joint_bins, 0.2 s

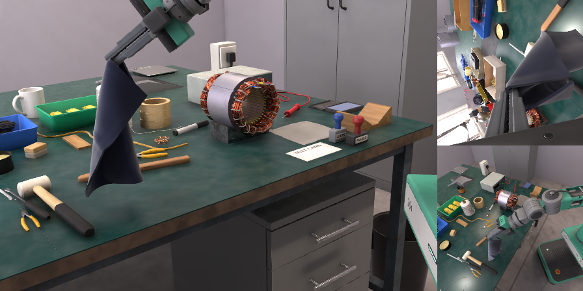R joints 8 -8 35 78 -6 20 88, 718 -55 1062, 82 -1 -58, -58 0 -82, 3. Torso joints 405. Camera 382 785 1194, 17 -93 -33, -99 -16 -5

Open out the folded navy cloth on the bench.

142 137 126 120 95 127 118 0 128
